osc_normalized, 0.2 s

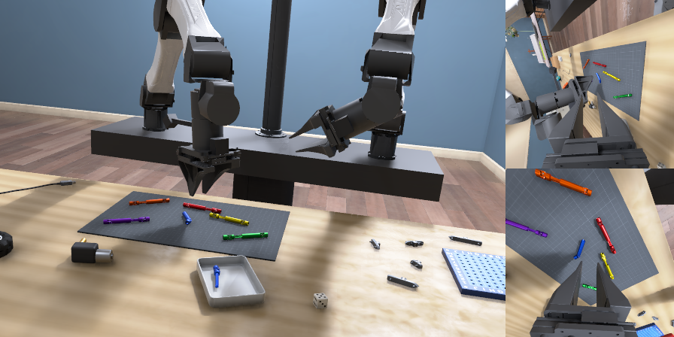R 401 -52 63, 2 9 -100, -77 64 4, 26. L 358 129 171, 0 -85 -53, 1 53 -85, 26. Camera 1239 240 361, -94 -21 -27, -24 97 7

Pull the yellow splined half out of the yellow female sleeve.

[-0.059, 0.093, -0.005, 0.108, -0.062, 0.363, 0.31, 0.000, 0.000, 0.000, 0.000, 0.000, 0.000, 0.31]
